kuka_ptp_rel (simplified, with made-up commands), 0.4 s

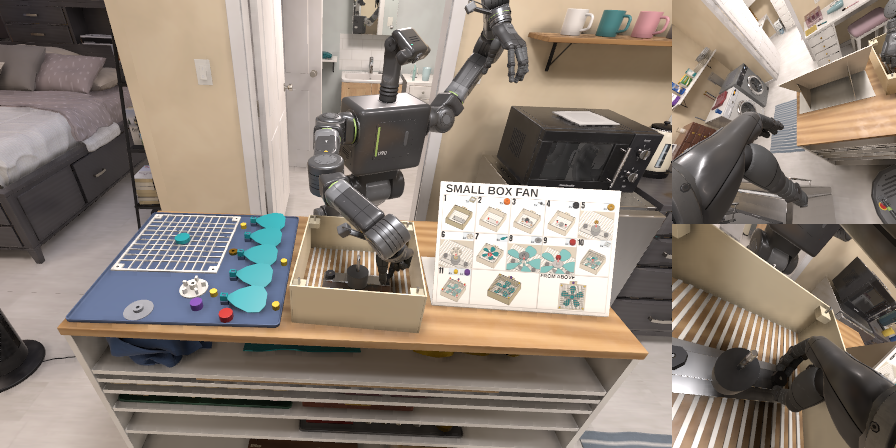R joints 91 28 -85 33 117 -112 -121, 552 -275 37, 0 0 -100, -68 73 1, 20, tips 15 29 124, 24 64 125, 6 64 125, -10 41 63, -22 39 57. L joints 17 136 47 105 133 -92 43, 262 239 442, 0 0 -100, -100 0 0, 96, tips 15 12 123, 21 -106 124, 4 -106 125, -13 -107 122, -28 -104 102. Torso joints 273. Base. Camera 1128 -680 640, -76 35 -55, 40 92 3

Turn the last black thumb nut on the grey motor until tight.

R: PTP_REL {A1 -1.72, A2 16.34, A3 1.44, A4 24.81, A5 5.58, A6 24.55, A7 36.60}
R: GRIP(4.6)
R: SET_thumb({thumb_x -0.9, thumb_y 1.5, thumb_z -0.2})
R: SET_ring({ring_x 0.1, ring_y 0.9, ring_z -2.5})
R: SET_little({little_x 0.7, little_y 1.0, little_z -0.8})
L: PTP_REL {A1 0.01, A2 0.09, A3 0.05, A4 -0.16, A5 0.05, A6 -0.08, A7 -0.05}
